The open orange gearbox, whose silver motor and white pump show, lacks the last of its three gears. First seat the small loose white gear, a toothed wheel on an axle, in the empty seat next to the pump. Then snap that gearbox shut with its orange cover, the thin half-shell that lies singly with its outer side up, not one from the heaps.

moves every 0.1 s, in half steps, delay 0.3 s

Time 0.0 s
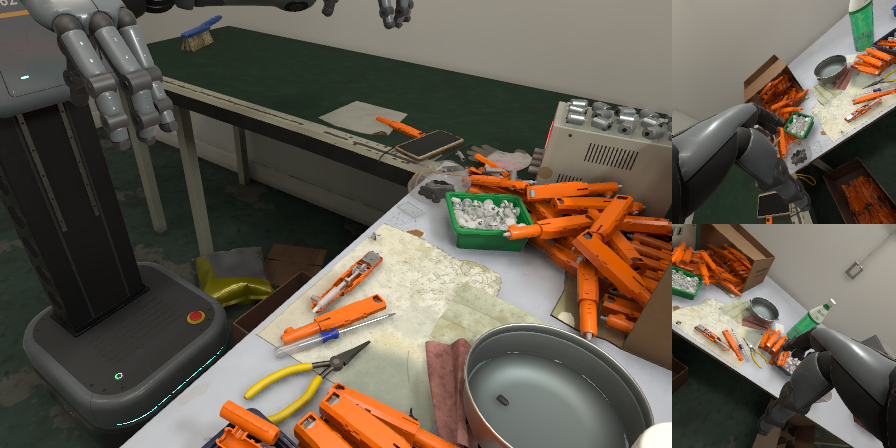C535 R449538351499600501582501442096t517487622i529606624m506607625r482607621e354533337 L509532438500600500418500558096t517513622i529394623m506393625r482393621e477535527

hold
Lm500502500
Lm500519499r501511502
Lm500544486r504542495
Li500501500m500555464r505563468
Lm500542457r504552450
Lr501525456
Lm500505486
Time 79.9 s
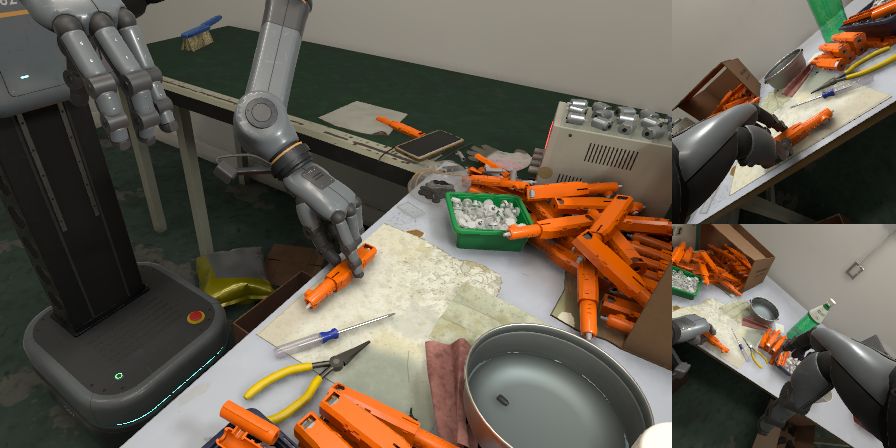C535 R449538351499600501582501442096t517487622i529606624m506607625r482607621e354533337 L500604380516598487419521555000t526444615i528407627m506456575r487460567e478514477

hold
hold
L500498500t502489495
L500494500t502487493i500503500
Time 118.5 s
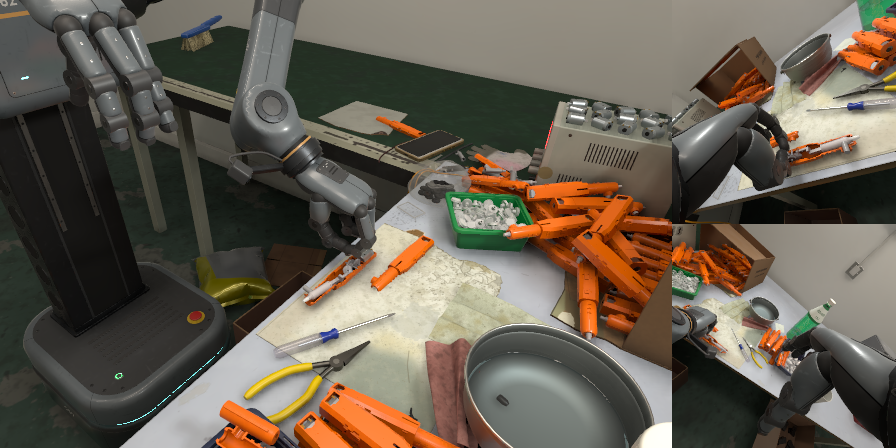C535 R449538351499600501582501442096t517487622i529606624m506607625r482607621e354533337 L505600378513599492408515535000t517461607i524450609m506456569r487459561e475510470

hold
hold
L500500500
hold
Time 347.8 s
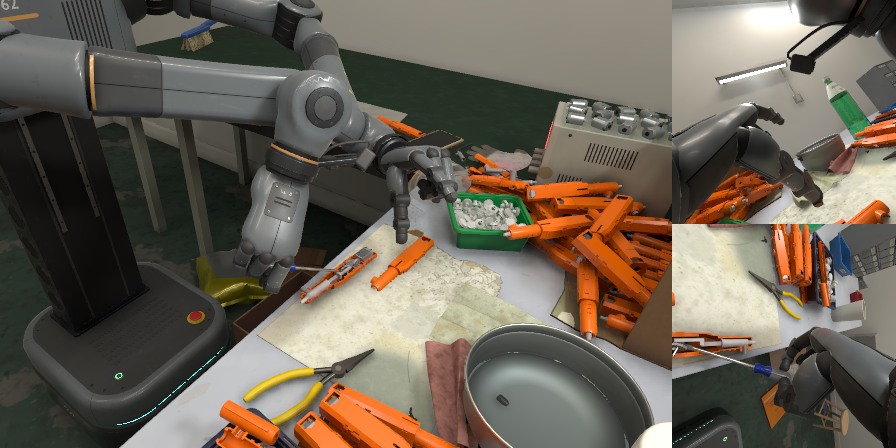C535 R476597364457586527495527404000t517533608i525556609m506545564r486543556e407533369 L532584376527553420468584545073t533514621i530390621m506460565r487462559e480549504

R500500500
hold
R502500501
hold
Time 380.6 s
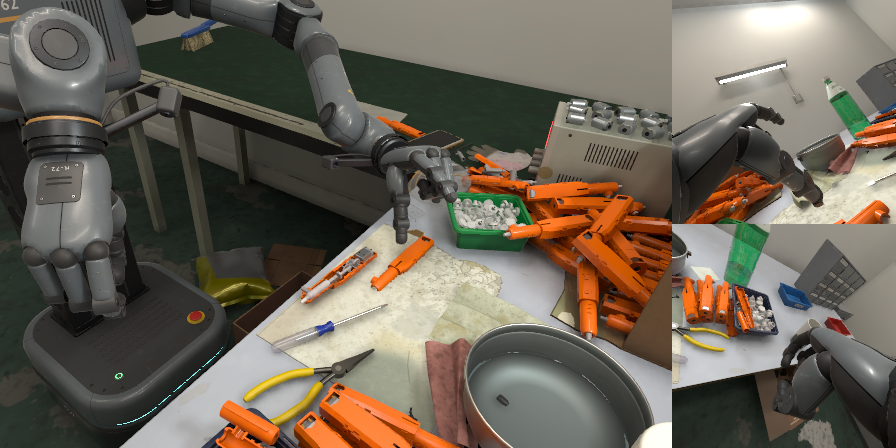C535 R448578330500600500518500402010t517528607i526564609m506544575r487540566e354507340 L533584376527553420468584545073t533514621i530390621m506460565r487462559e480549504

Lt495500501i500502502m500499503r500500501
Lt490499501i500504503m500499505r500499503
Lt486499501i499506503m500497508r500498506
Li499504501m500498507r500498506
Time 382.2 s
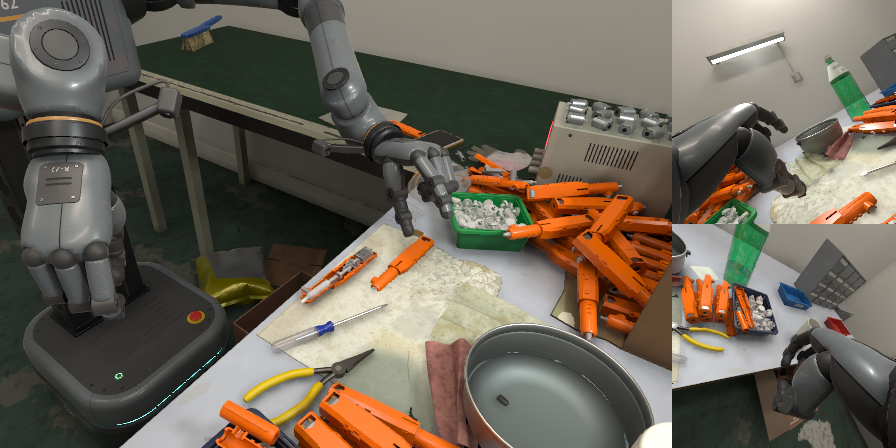C535 R447578330500600500518500402010t517528607i526564609m506544575r487540566e354507340 L531585377527571435452568555047t517497624i527411625m506456575r487460567e483523495

L493510502512496508500t500491499i499509499m500500499r500500499e434414378
L505496504509496505500t500502500i500503500m500499500r500500501e421428378
L511486504504496499500t500499500i500504500r500500501
L506492502t500498500e481488477
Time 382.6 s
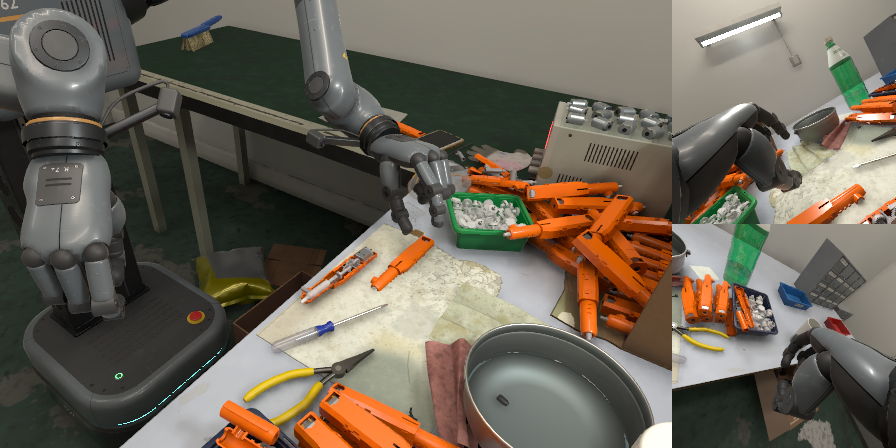C535 R447578330500600500518500402010t517528607i526564609m506544575r487540566e354507340 L530586378524578443445560558031t517487624i526421625m506456575r487460567e473502474

hold
Lt500491499i499509499m500501499r500500499
Lt499500500i500500501m500501500
Lt499500500i500499500
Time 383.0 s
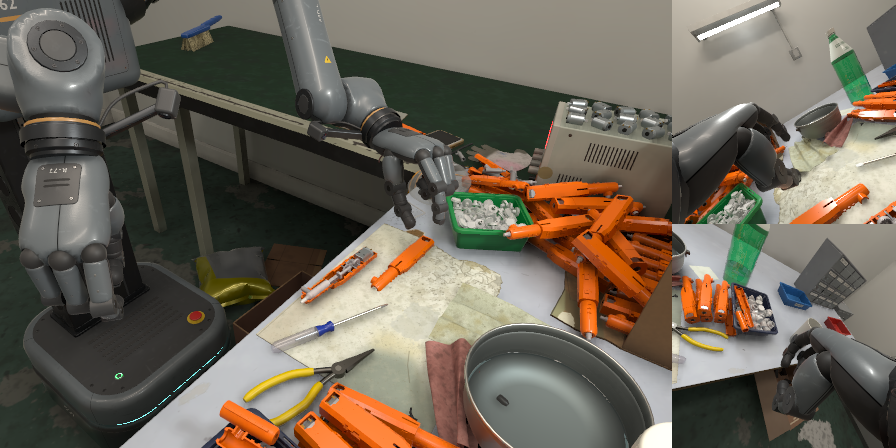C535 R447578330500600500518500402010t517528607i526564609m506544575r487540566e354507340 L531585379525580446443557559027t517484623i526425625m506456575r487460567e467497465

hold
hold
L496502499499500502500i500499500
L490504492502504507500
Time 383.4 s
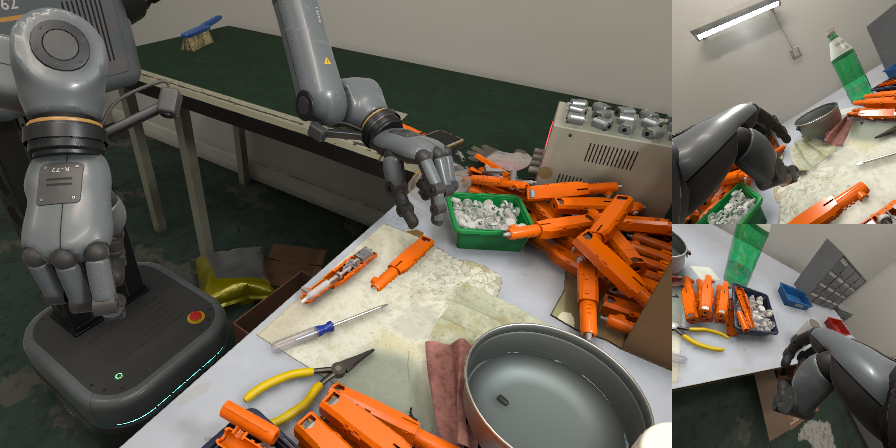C535 R447578330500600500518500402010t517528607i526564609m506544575r487540566e354507340 L531585379525580446443557559023t517482623i526427625m506457575r487460566e467497465

L479508487504510512500
L467512480506514519500e506502508
L455516478510516527500e506502508
L448518478515518530500e509504511
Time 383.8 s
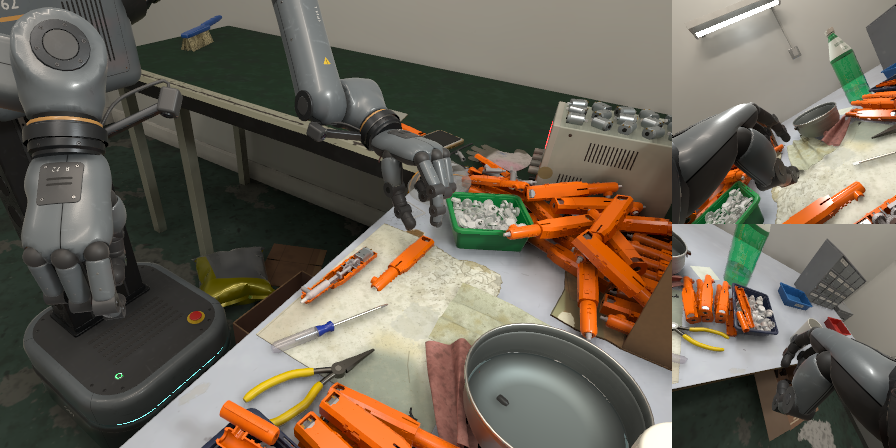C535 R447578330500600500518500402010t517528607i526564609m506544575r487540566e354507340 L530586378521582446443555561024t516482623i526426625m506457575r487460566e467497465

L445518481519518532500e511506516
L451514490525514532500e514506522
L460508499531510527500e515506524
L476502509533502520500e515506524
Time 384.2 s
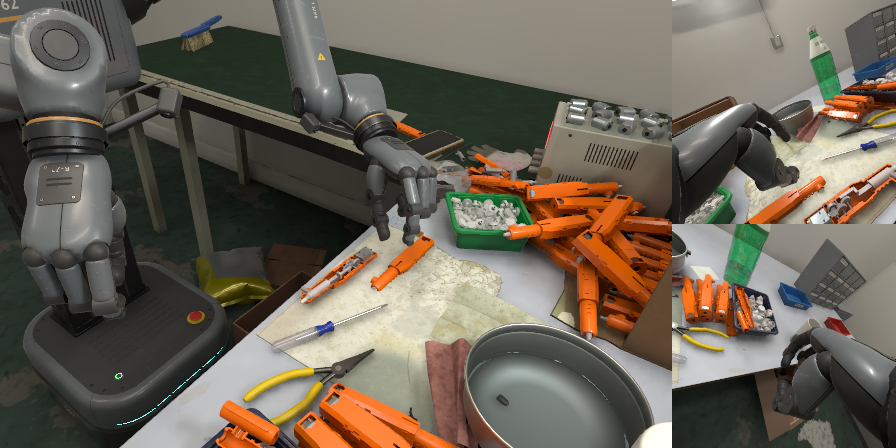C535 R447578330500600500518500402010t517528607i526564609m506544575r487540566e354507340 L518590373497588453441536572024t516482623i526426625m506457575r487460566e469498468

L490498516534494512500e514506526
L508488520532486505500e513506523
L526478524531478496500e513506525
L538470525525474487500e511506523
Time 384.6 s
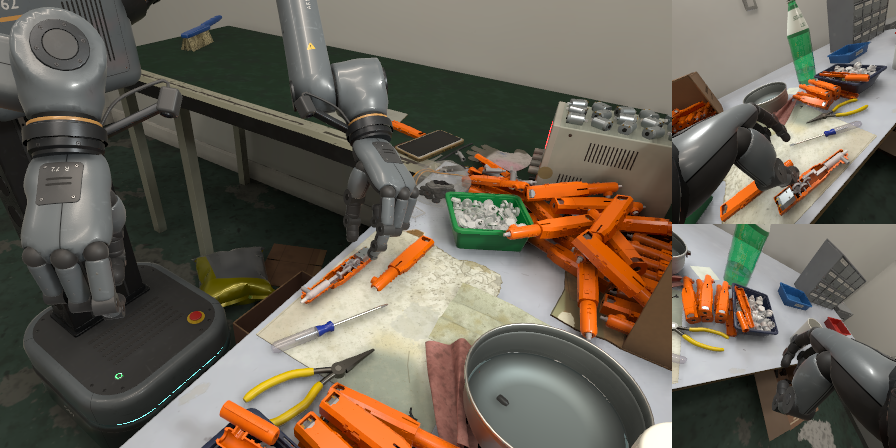C535 R447578330500600500518500402010t517528607i526564609m506544575r487540566e354507340 L510592375479595476440507580024t516482623i526426625m506457575r487460566e472499472

L545462524518472483500e508504520
L548458520513470481500e507504517
L547456518509472480500e508504515
L539462515504478482500e506504513
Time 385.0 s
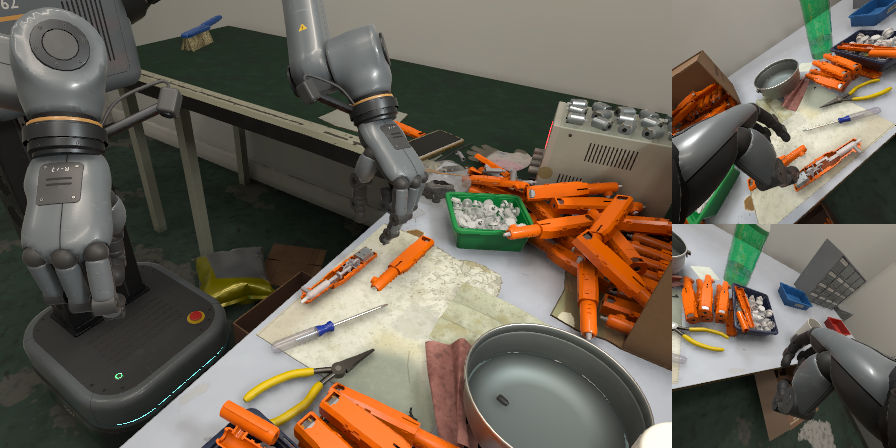C535 R447578330500600500518500402010t517528607i526564609m506544575r487540566e354507340 L516588380484598492429495571024t516482623i526426625m506457575r487460566e474500476

L528472510503484486500e503502505
L517484506501490492500e501502503
L506492502e501500503
hold
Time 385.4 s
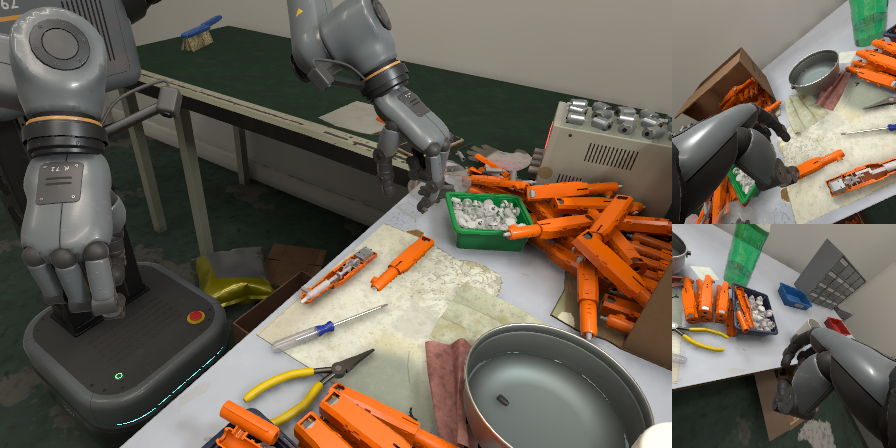C535 R447578330500600500518500402010t517528607i526564609m506544575r487540566e354507340 L527578384501600497415502553024t516482623i526426625m506457575r487460566e475501480

hold
hold
L500528500
L500556500
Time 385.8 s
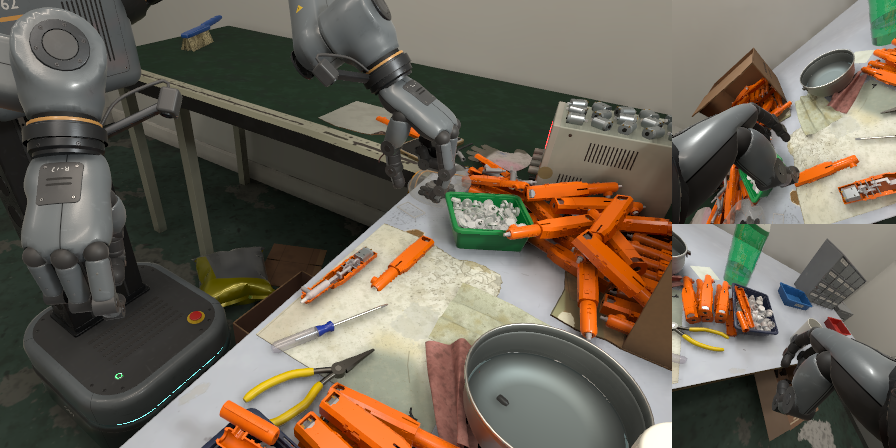C535 R447578330500600500518500402010t517528607i526564609m506544575r487540566e354507340 L528576385503600497414504551024t516482623i526426625m506457575r487460566e475501481

L500568500
L501564498
L500564500e503528484
L500560500e503528484
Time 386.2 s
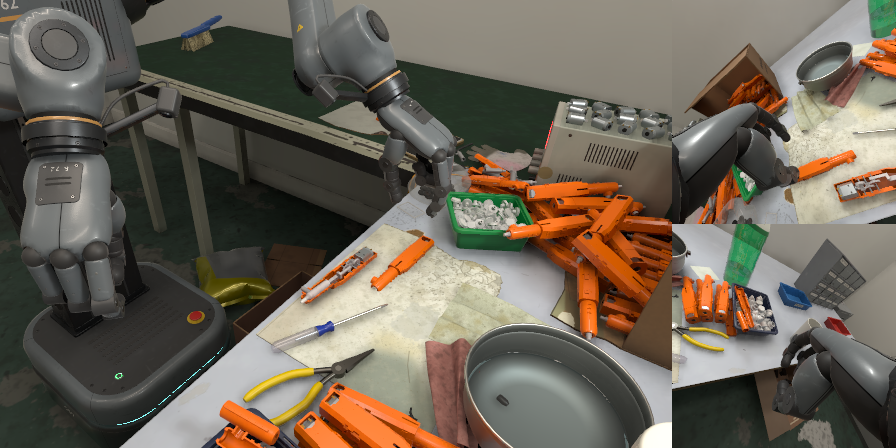C535 R447578330500600500518500402010t517528607i526564609m506544575r487540566e354507340 L528586385503600497414504551024t516482623i526426625m506457575r487460566e477506479

L500536500501498498500e503522492
hold
hold
hold
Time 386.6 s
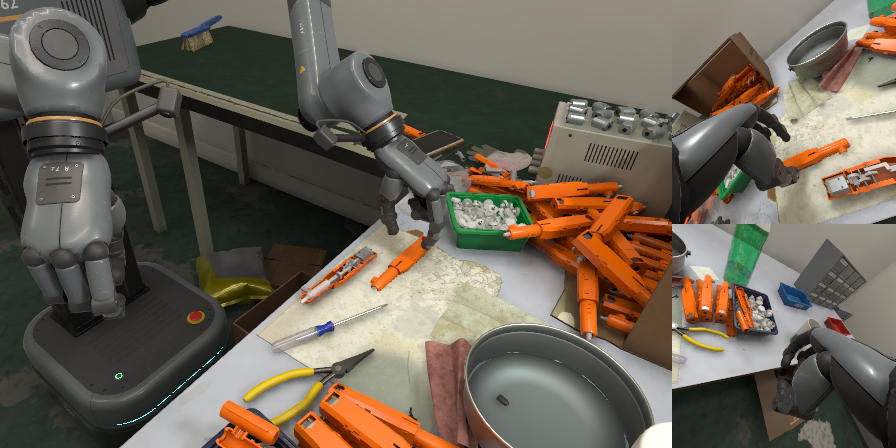C535 R447578330500600500518500402010t517528607i526564609m506544575r487540566e354507340 L528598385504600498414504550024t516482623i526426625m506457575r487460566e478512476

hold
hold
L499516497501502503500
L497530497503504503500
L498532499
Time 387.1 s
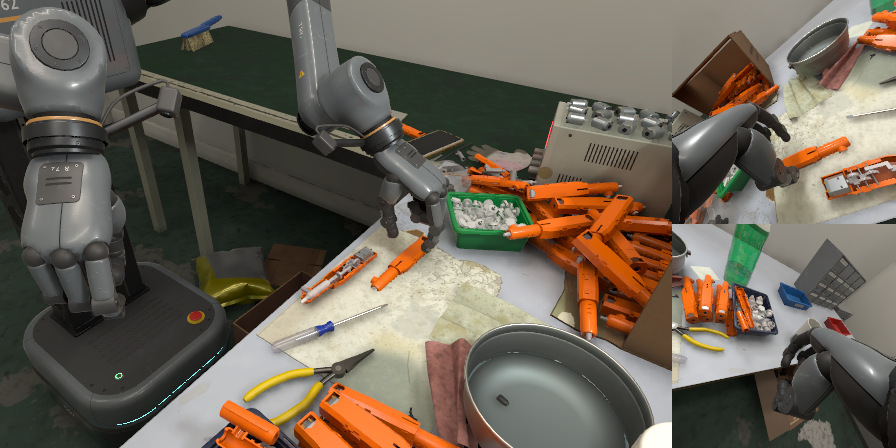C535 R447578330500600500518500402010t517528607i526564609m506544575r487540566e354507340 L528598385504600498414505550024t516482623i526426625m506457575r487460566e478512477

L500524500
L500512500
hold
L500500500
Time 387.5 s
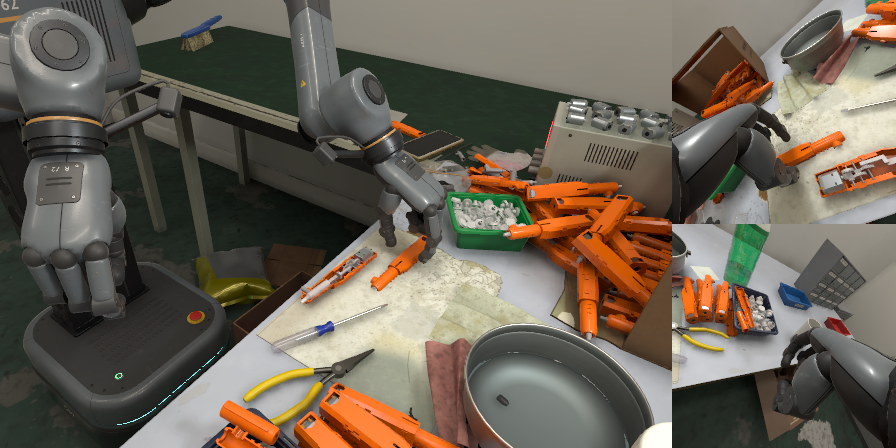C535 R447578330500600500518500402010t517528607i526564609m506544575r487540566e354507340 L528603384502600499414503552024t516482623i526426625m506457575r487460566e478515475

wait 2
L500502500
L500504500
L500506500
L500506500
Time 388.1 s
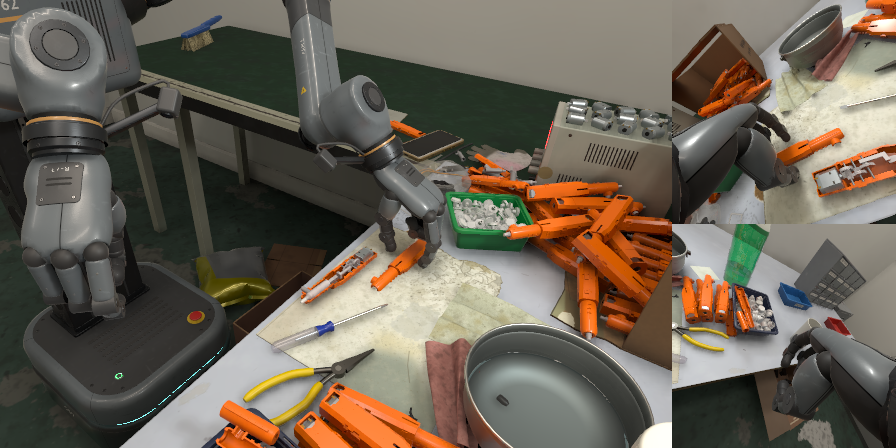C535 R447578330500600500518500402010t517528607i526564609m506544575r487540566e354507340 L528604384502600499414503552024t516482623i526426625m506457575r487460566e478516475

L500500500t501500500
hold
hold
hold
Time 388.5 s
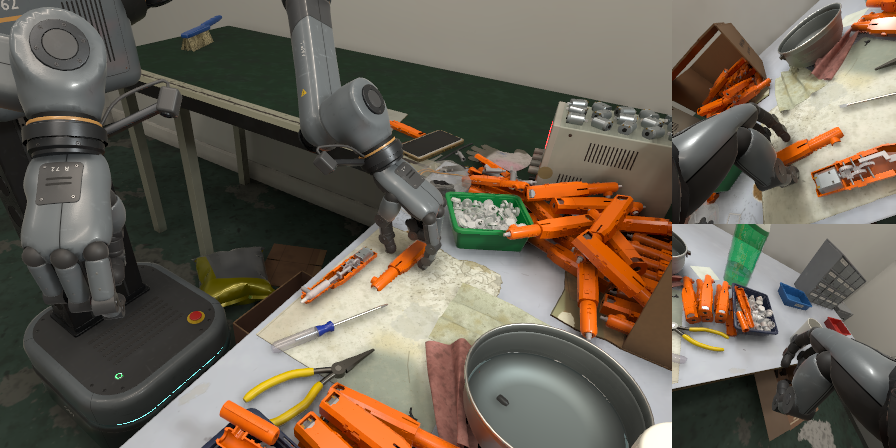C535 R447578330500600500518500402010t517528607i526564609m506544575r487540566e354507340 L528605384502600499414503552024t517482623i526426625m506457575r487460566e478517475

hold
Lt500500501
hold
Lt500495500i500504500
Lt500494500
Li500504500
Lt500495500i500504500
Lt500495500i500504500
Lt500495500i500504500
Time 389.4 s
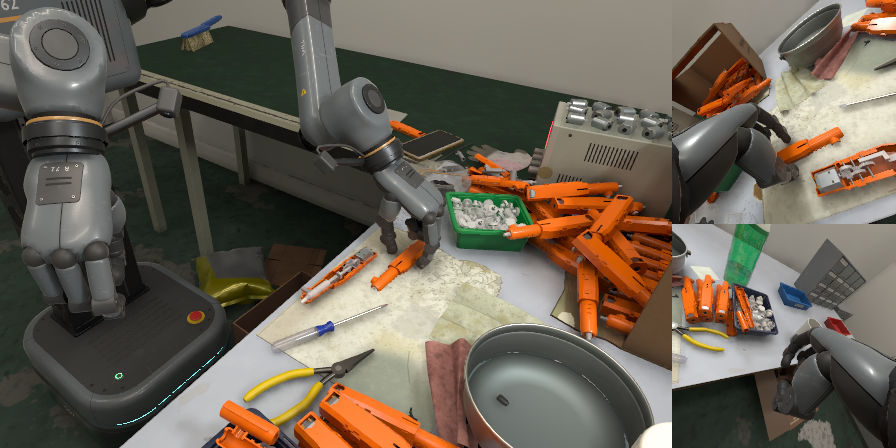C535 R447578330500600500518500402010t517528607i526564609m506544575r487540566e354507340 L528605384502600499414503552018t517478624i526430625m506457575r487460566e478516475

Lt500495500i500505500
Lt500495499i500504500
Lt500494499i499505500
Lt501496499i500503499
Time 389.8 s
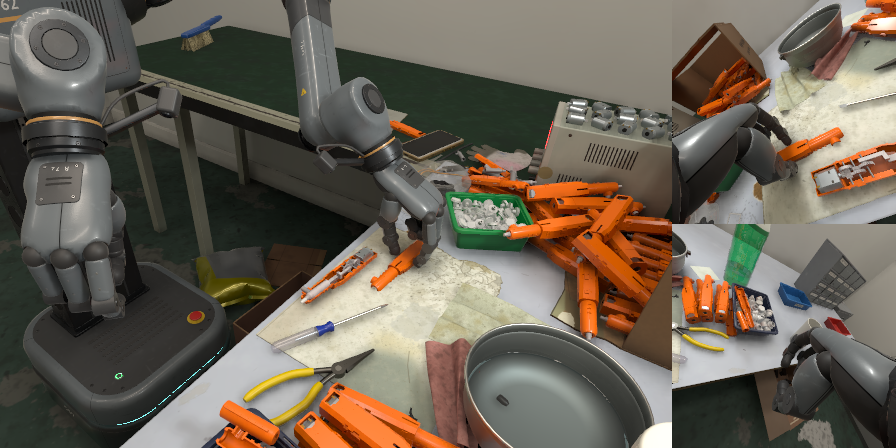C535 R447578330500600500518500402010t517528607i526564609m506544575r487540566e354507340 L528605384502600499414503552011t517473624i525434625m506457575r487460566e478516475

Lt501493498i500506498m500500498r500500498
Lm500500497r500500497
Lt501492498i500507498
Lm500500497r500500497
hold
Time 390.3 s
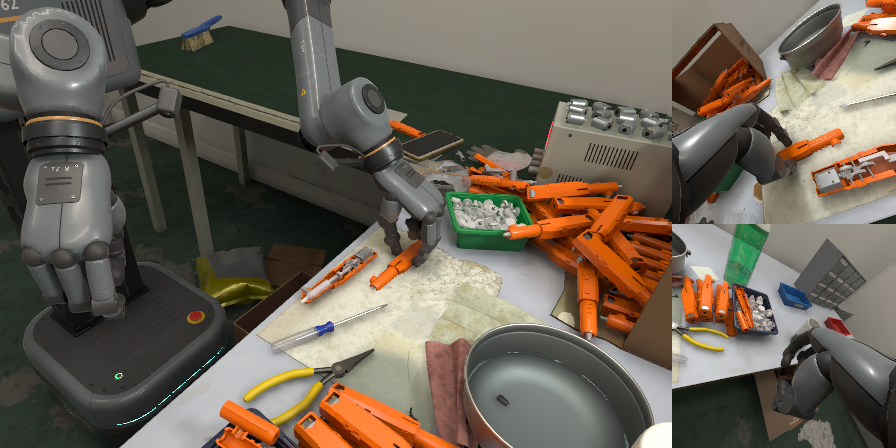C535 R447578330500600500518500402010t517528607i526564609m506544575r487540566e354507340 L528605384502600499414503552008t517471623i525436625m506457573r487460565e478516475

Lm500500497r500500497
hold
L500496500
L500490500m500499498r500499499
L500484500
L500478500
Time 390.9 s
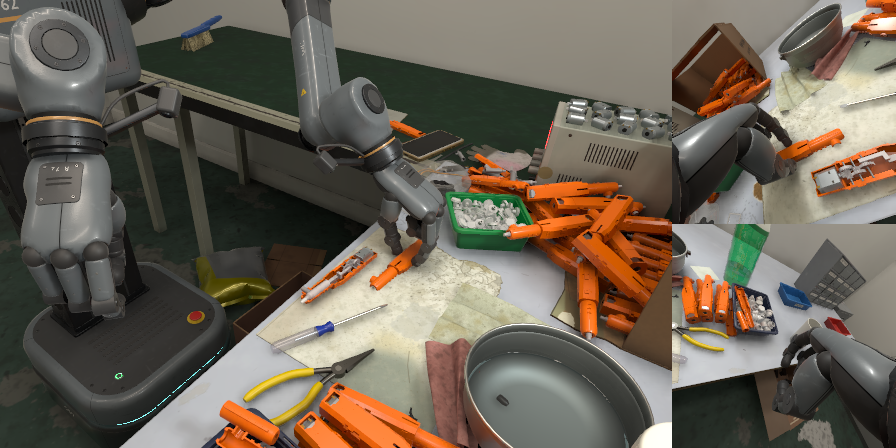C535 R447578330500600500518500402010t517528607i526564609m506544575r487540566e354507340 L528605384502600499414503552007t517471623i525436625m506456569r487460561e478516475

L500470500t500498500i500501500
L500466500t500497500i500502500m500500499r500499499
L500474500t499501502i500499502m500501508r500501507
L500490500502500501500t499500502i500499502
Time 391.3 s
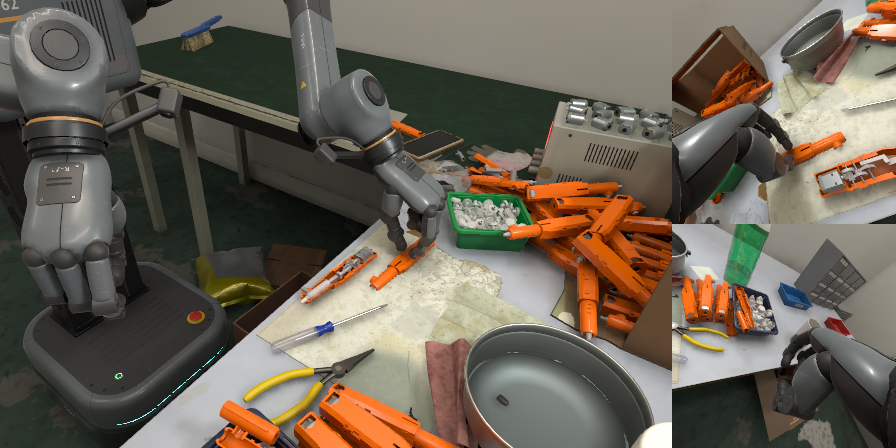C535 R448578330500600500518500402010t517528607i526564609m506544575r487540566e354507340 L528601384502600499414503552000t518464622i524443623m506455567r487459560e478514476

Lt499499501i500501501
Lt500496500i500504500
L500500500t500501500i500499500
L500504500t500509500i501492500
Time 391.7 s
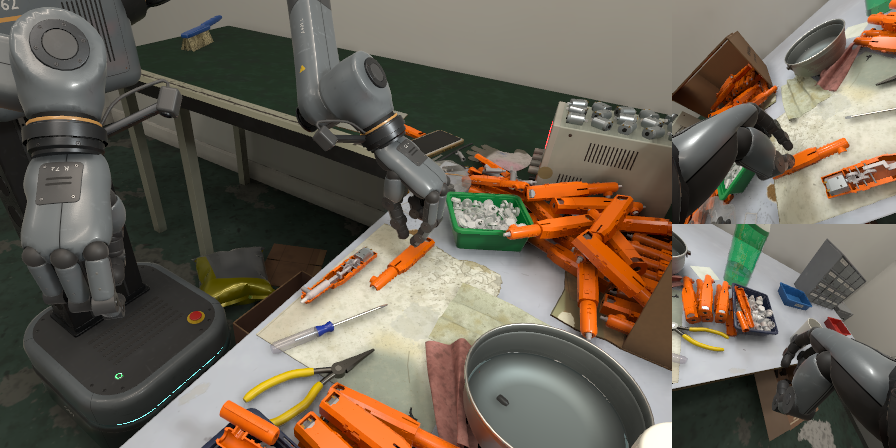C535 R447578330500600500518500402010t517528607i526564609m506544575r487540566e354507340 L528596384502600500414502552000t517464624i524442625m506457574r487460566e478512476

L500510500500502500500t500515500i501486500
L500512500502502501500t500517500i501484500
L500512500502502501500
L498512499
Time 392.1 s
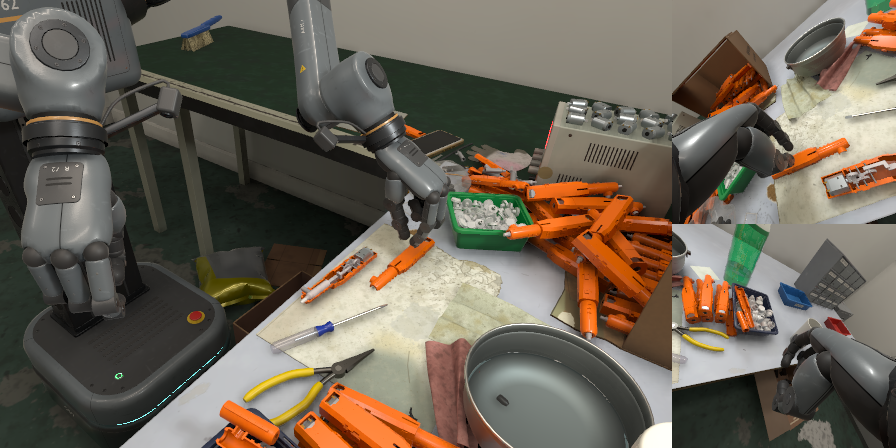C535 R447578330500600500518500402010t517528607i526564609m506544575r487540566e354507340 L528597384502600500414502552002t517467624i525439625m506456575r487460567e478513476

L498512499500502500500
L500508500
hold
hold
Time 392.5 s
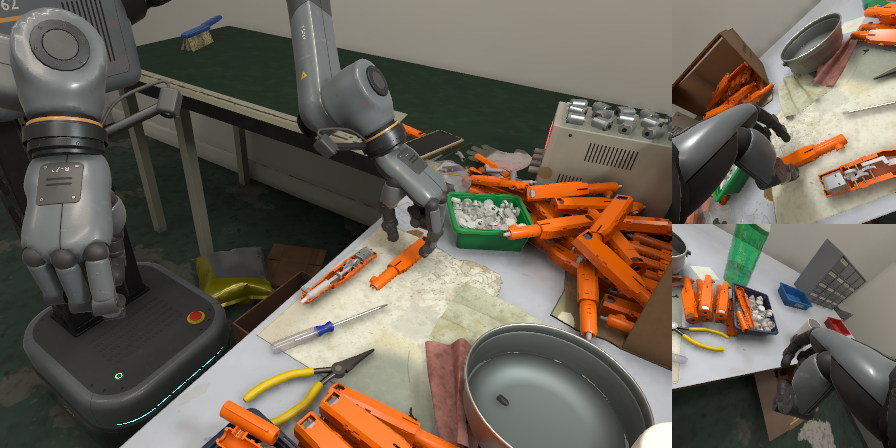C535 R447578330500600500518500402010t517528607i526564609m506544575r487540566e354507340 L528600384502600500415501553023t517481624i526426625m506456575r487460567e478514476

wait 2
L500508500
L500514500
L500518500
L500516500
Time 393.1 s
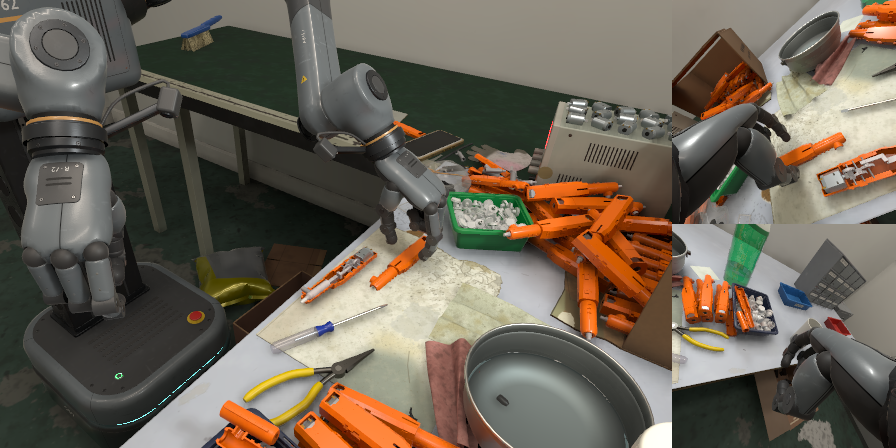C535 R447578330500600500518500402010t517528607i526564609m506544575r487540566e354507340 L528601384502600500415501553023t517481624i526426625m506456575r487460567e478515476

L500510500
hold
hold
hold
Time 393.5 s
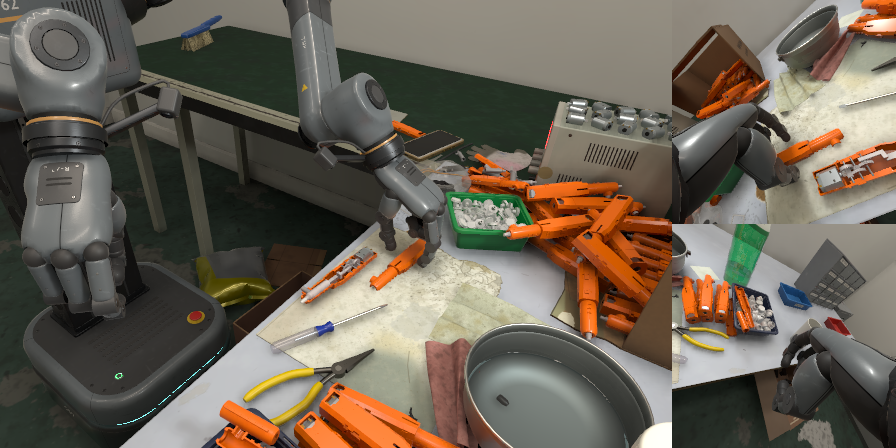C535 R447578330500600500518500402010t517528607i526564609m506544575r487540566e354507340 L528604384502600500415501553023t517481624i526426625m506456575r487460567e478517475

L500502500
L500504500
L500506500
L500506500
L499508502
L499510502
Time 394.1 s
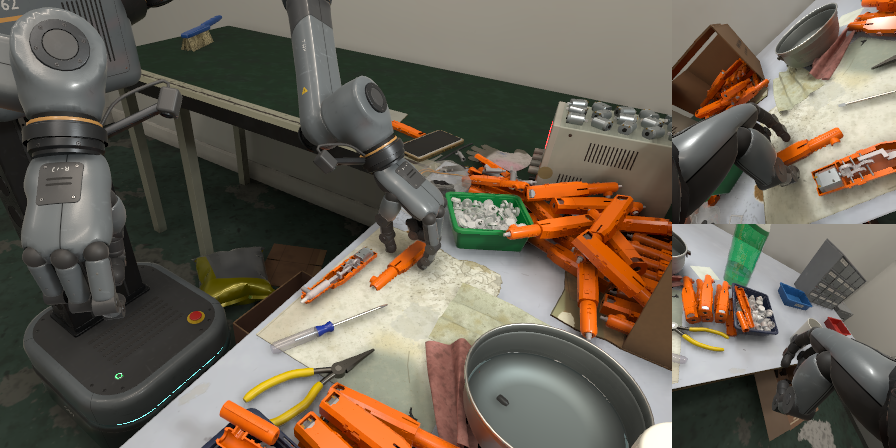C535 R447578330500600500518500402010t517528607i526564609m506544575r487540566e354507340 L528605384502600500415501553023t517481624i526426625m506456575r487460567e478517475

L500500500
hold
hold
hold
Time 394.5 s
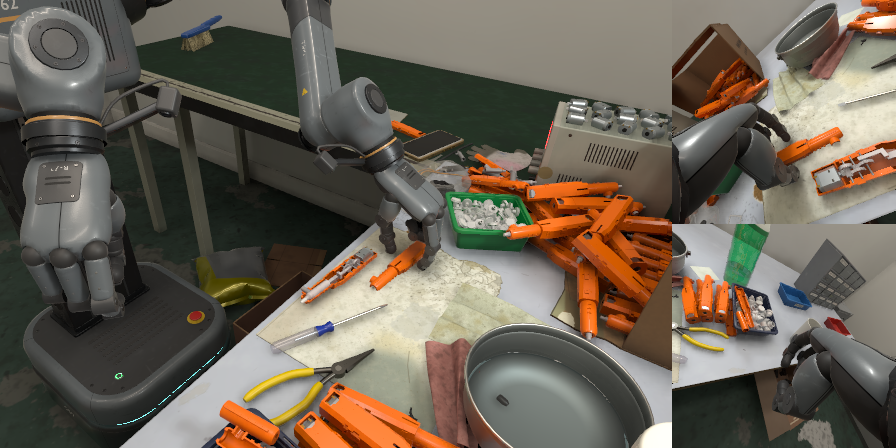C535 R447578330501600500518500402010t517528607i526564609m506544575r487540566e354507340 L528605384502600500415501553023t517481624i526426625m506456575r487460567e478518475

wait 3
L499502502
hold
L500504500
Lt500501500
hold
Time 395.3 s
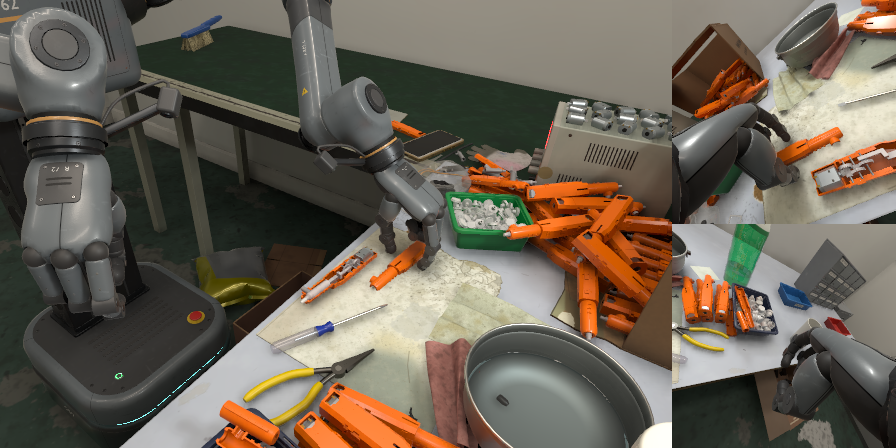C535 R447578330500600500518500402010t517528607i526564609m506544575r487540566e354507340 L528605384502600500415501553023t517481624i526426625m506456575r487460567e478517475

hold
Lt500495500i499504500
hold
L500502500i499505500
Lt500495500i499505500
Lt500495500i499505500
Li499505500
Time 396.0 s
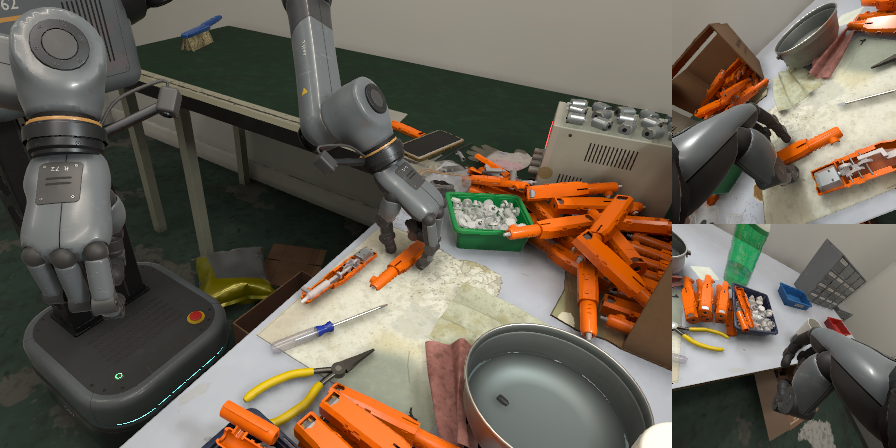C535 R447578330500600500518500402010t517528607i526564609m506544575r487540566e354507340 L528605384502600500415501553020t516479624i526429625m506456575r487460567e478518475

Lt501494500i500505500
Lt501494500i500505500
Li499505500
Lt501496499i500503499m500500499
